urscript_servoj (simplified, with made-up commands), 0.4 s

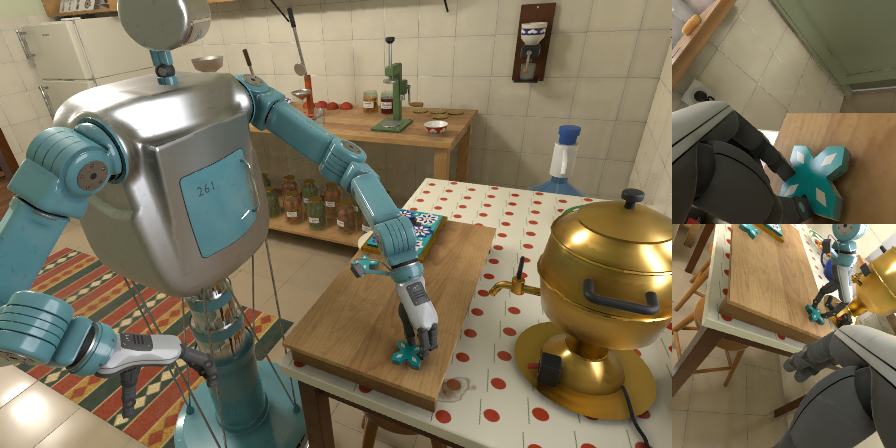R joints -16 43 34 126 82 -91 -45, 307 -369 196, 0 0 -100, 57 82 0, 96, tips 15 -12 123, 21 106 124, 4 106 125. L joints 66 2 -78 51 52 -43 14, 592 -40 86, 0 0 -100, -78 63 0, 8, tips 15 -31 125, 16 -65 126, 6 -44 74. Torso joints 340. Base. Camera 750 -607 694, -42 77 -48, 89 45 -8
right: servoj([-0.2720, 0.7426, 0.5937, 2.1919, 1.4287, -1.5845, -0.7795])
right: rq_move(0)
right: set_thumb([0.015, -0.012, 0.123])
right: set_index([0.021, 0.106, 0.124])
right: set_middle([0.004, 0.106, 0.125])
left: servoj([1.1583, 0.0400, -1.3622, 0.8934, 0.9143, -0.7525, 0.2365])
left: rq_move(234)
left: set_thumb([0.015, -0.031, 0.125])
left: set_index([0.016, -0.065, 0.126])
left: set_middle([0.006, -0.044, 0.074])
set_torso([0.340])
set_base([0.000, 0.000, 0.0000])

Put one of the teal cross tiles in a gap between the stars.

left: servoj([1.1651, 0.0471, -1.3589, 0.9083, 0.9150, -0.7645, 0.2408])
left: rq_move(255)
left: set_thumb([0.015, -0.037, 0.123])
left: set_index([0.016, -0.059, 0.124])
left: set_middle([0.006, -0.044, 0.071])
